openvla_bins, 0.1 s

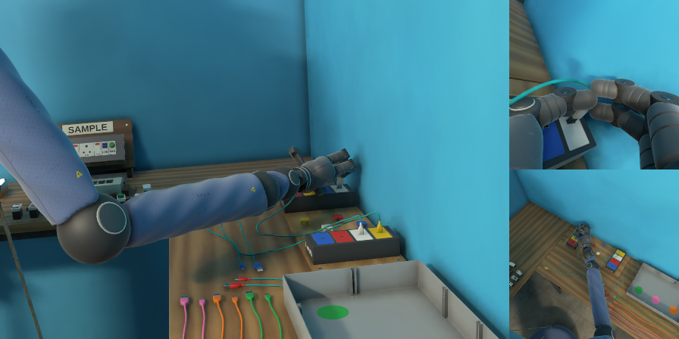R 218 0 1754, 59 -12 80, 65 -52 -55, 0, tips 0 -8 159, 15 5 161, -15 5 160. Base. Camera 537, -6 -97 -24

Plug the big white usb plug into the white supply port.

127 128 128 128 128 128 0 128 128 128 128 128 128 128 128 128 128 128 128
